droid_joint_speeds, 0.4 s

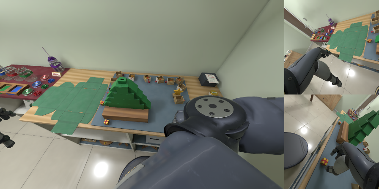R joints 66 141 -125 142 113 -22 -80, 125 -350 82, 0 0 -100, 76 65 0, 25, tips 15 19 125, 15 74 125, 6 44 74, -10 40 66, -21 39 59. L joints 112 56 -90 130 76 -86 74, 460 180 332, 0 0 -100, -100 0 0, 96, tips 15 12 123, 21 -106 124, 4 -106 125, -13 -107 122, -28 -104 102. Torso joints 752. Base. Head -42 50. Camera 107 -51 619, 48 -43 -77, -67 -74 0

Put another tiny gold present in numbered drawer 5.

[-0.04, -0.21, -0.13, -0.09, 0.05, 0.20, -0.10, 0.74, 0.000, 0.000, 0.000, 0.000, 0.000, 0.000, 0.000, 0.000, 0.000, 0.000, 0.000, 0.000, 0.000, 0.000, 0.000, 0.00, -0.01, 0.00, -0.01, 0.00, 0.00, 0.00, 0.00, 0.000, 0.000, 0.000, 0.000, 0.000, 0.000, 0.000, 0.000, 0.000, 0.000, 0.000, 0.000, 0.000, 0.000, 0.000, -0.001, 0.000, 0.000, 0.000, 0.00, 0.00]
